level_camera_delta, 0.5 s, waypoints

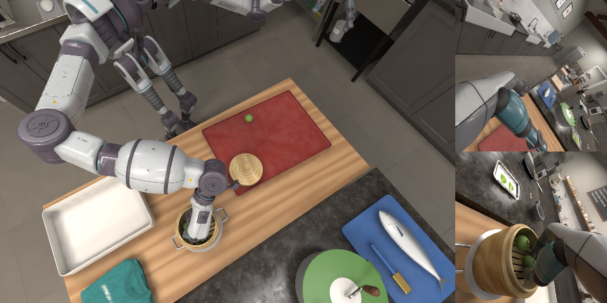R -134 820 58, -50 87 -2, -2 -3 -100, 15, tips 22 33 153, 23 81 155, 9 56 79. L 381 567 761, -28 32 -91, -94 -29 19, 119, tips 21 14 152, 30 -130 154, 6 -130 154. Base. Camera 996, 0 92 38, 100 0 0

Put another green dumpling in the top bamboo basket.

R499501500500500500503t500498500i500503500m500499500 L500500500t500500500 B500500500
